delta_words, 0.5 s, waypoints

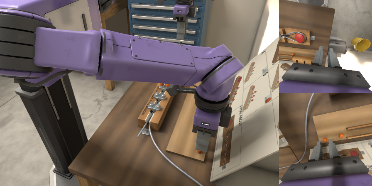R 137 420 345, 0 100 0, 38 0 92, 24. L 152 329 809, 0 100 0, 43 0 90, 20. Base. Camera 472, -3 60 80, 100 5 0

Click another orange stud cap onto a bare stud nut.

R down 25 tipaway 0 L right 0 B500500500
